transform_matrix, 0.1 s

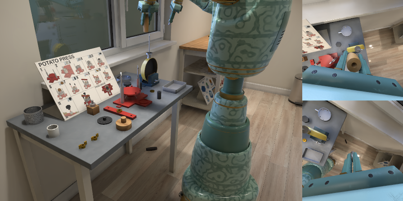R 538 -284 1149, 34 -3 -94, 59 -77 24, 5. L 545 20 1160, 32 -15 -94, -43 -90 0, 31. Base. Camera -235 1191 1312, 48 -77 -42, -84 -54 1
right matrix: 0.727 0.594 0.344 0.538 0.640 -0.768 -0.027 -0.284 0.248 0.240 -0.939 1.149; gripper: 0.005
left matrix: 0.846 -0.429 0.317 0.545 -0.403 -0.903 -0.146 0.020 0.349 -0.004 -0.937 1.160; gripper: 0.031
base: 0.000 0.000 0.000

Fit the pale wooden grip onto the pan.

right matrix: 0.727 0.594 0.344 0.538 0.640 -0.768 -0.026 -0.283 0.248 0.239 -0.939 1.149; gripper: 0.000
left matrix: 0.829 -0.459 0.319 0.553 -0.431 -0.889 -0.158 -0.020 0.356 -0.007 -0.935 1.170; gripper: 0.000
